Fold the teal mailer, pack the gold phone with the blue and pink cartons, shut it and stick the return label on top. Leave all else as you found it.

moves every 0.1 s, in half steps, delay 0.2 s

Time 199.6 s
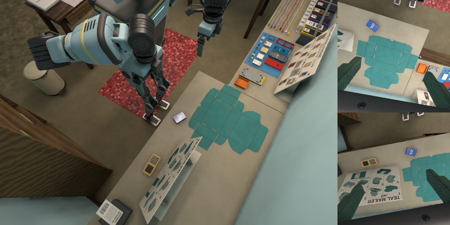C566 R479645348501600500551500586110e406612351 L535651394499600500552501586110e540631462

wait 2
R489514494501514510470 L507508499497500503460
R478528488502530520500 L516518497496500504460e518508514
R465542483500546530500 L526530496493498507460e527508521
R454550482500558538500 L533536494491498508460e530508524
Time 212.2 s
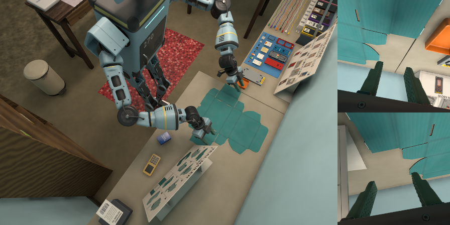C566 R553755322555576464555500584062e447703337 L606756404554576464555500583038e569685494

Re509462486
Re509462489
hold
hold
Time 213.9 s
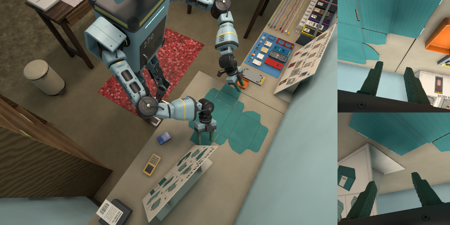C566 R544760318496570429596522516062e475701351 L606757404554576464555500583038e569685494

R460506482490540509500
R455500468494524505500
R454502461497510503500
R463502469
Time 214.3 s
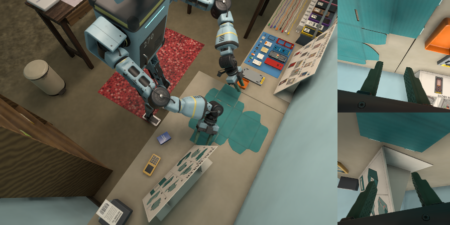C566 R537761315466562430594529481062e482702359 L607757404554576464555500583038e569685494

R475500487500498500500
R479498503500496500500
R471498510500494500500
R465498512500492500500
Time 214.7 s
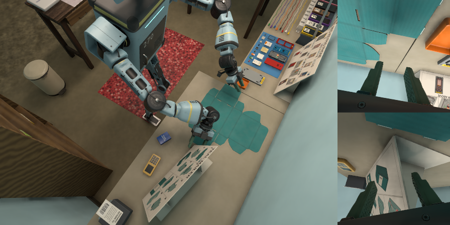C566 R530761310465562430593530479062e475703352 L606757404554576464555500583038e569685494

R465498512500492500500
R467498511499494501500
R465498512499494501500
R465500512500494500500e464496476
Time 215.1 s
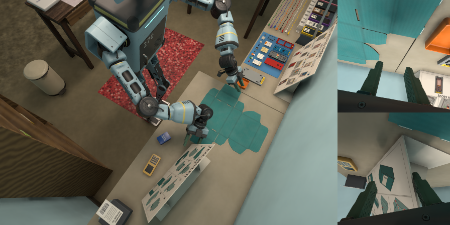C566 R523761313469562428594529485063e465704346 L606757404554576464555500583038e569685494

R465498512500494500500
R470498511500494500500
R477500507499494501500
R486500505
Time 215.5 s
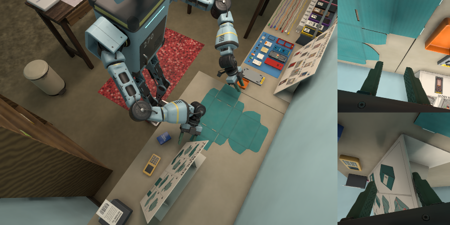C566 R515760316473561426595530490062e457703341 L606757404554576464555500583038e569685494

hold
hold
hold
R521494529
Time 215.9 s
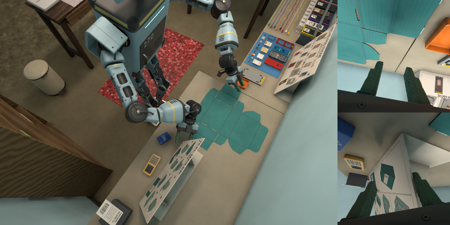C566 R513760317474561425595530491062e456703340 L606757404554576464555500583038e569685494

R544488557503496500500
R565484557506478497500e535492514
R575484535510458493500
R580490505516440491500
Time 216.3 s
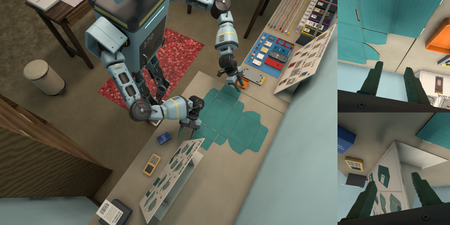C566 R521758326480562425596530499062e462703343 L606757404554576464555500583038e569685494

R580496481520430490500
R583498473520426490500
R585496474519426488500e462468470
R583494476519424488500e466468474
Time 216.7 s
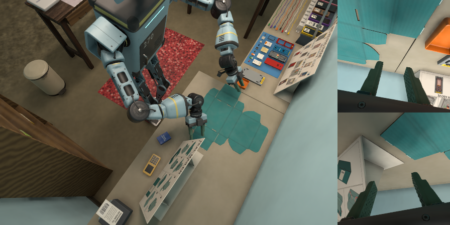C566 R539757324520572433586520547062e457698338 L606757404554576464555500583038e569685494

R575494478519430488500e473474482
R546494485513456491500
R516498494504484496500
hold
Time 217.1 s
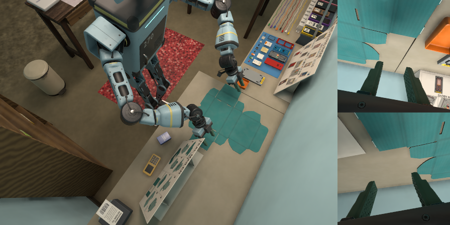C566 R554755320551576459556507582062e452693334 L606757404554576464555500583038e568685494

hold
hold
L500500500
hold
hold
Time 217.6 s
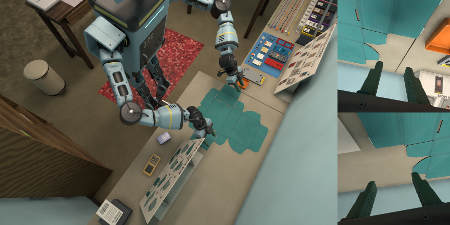C566 R554755320552576459555507583062e452693334 L606757404554576464555500583038e568685494

hold
R516540485500500500476 L524538491504500496500
R531578475 L546578482507500493500
R529598479 L543598482509502495500e462556437
R522584485 L530584489e460550447
R507562496 L510560496503500497500e468540464
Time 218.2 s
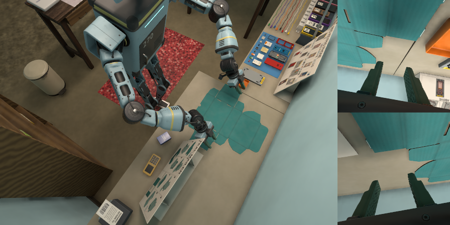C566 R558766316551576460555507583038e458700339 L613768402556576467555495583038e563693485

R499536501 L499534501
R491518508 L490516504
R485512513 L484508506
R475514520 L475506512
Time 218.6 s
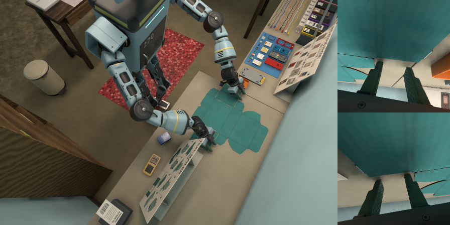C566 R560777315552575459555507583038e461704343 L615779402557575468555493583038e559699481

R463512528 L466506520
R450512534 L456506529
R446512538e457498480 L453506535
R447512537e460496482 L452508536
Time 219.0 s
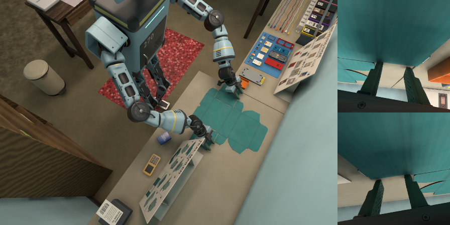C566 R555777319553574459556506583038e454705340 L610779405558575468555493583038e562698487

R449512539 L451508539
R447512543 L451510542e512496537
R448512544 L450510543e512496535
R448512544 L451510544e511498536
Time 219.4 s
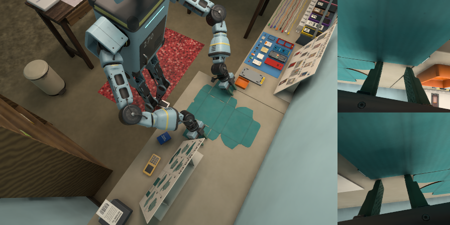C566 R545777326553574459556506583038e445704337 L600778412558574467555494583038e565698496

R450512546 L454510545e508502536
R451512547 L457512547e505502536
R454514550 L457512550e504502537
R455512552 L458512552e504502537
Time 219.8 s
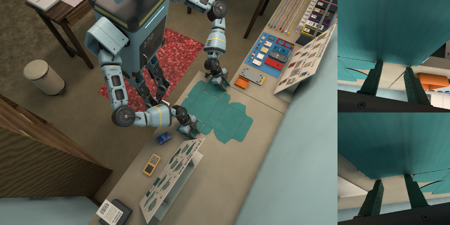C566 R535777335553574459556506583038e438705336 L590778421558574467555494583038e567698504

R458512552 L461512552504502502500e503504536
R464512544 L468512545e503504530
R474510531 L477512534e502502520
R488504516 L489506521
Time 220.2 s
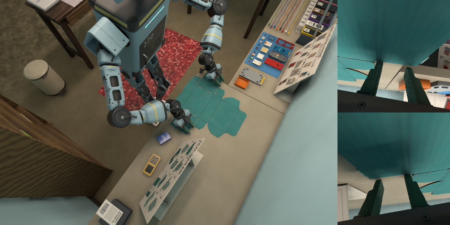C566 R527777345553574459556506583038e434707336 L582778430558574466556494583038e568698512

R497488506 L498494510
R505450506505500509500 L500460503504500504500
R513414520511500512500 L489428497e512456508
R517418560524500527500 L449436498500500508500e507466499
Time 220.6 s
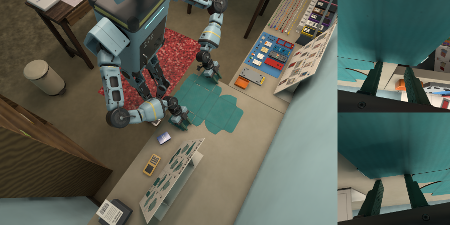C566 R525775348551576460556507583038e434705335 L580777434557575467556493583038e569696515

R518440597536502543500 L406466501499500514500e500492492
R521446619540502550500 L391482502498500515500e497510484
R520448614540502547500 L391484502498500515500e495516477
R511466574525500531500 L387484503498500515500e493520471
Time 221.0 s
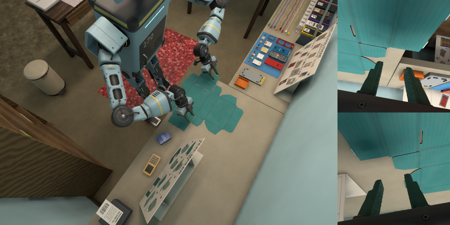C566 R529758363532592476555503583038e449698335 L566765433551579466556498583038e570692514

R501488528511500512500 L385484502498500515500e489524467
L384484500498500515500e485526460
L387484500498500515500e481528455
L387484503499500517500e477534451
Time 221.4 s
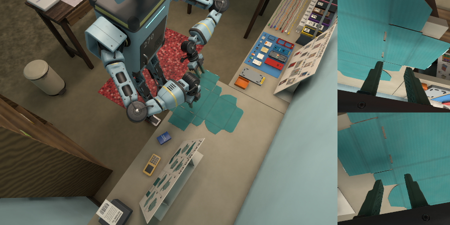C566 R530752376515598490555500583038e458697338 L542761434542583465556507582038e568697506

L395484503498502515500e474534451
L436492501500502508500
L479498500
hold
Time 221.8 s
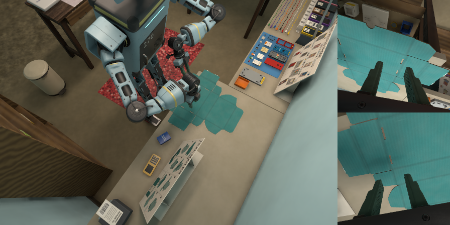C566 R530752376515598491555500583038e458697338 L519757434532587463556514582038e563703497

hold
hold
hold
hold
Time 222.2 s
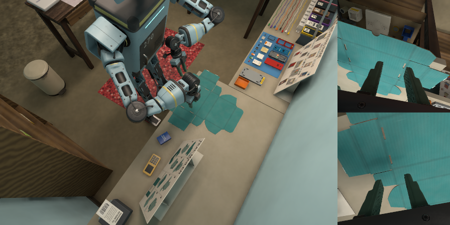C566 R530752376515598491555500583038e458697338 L518757434532587464556514582038e563703497

R500504500
hold
hold
R500500500
hold
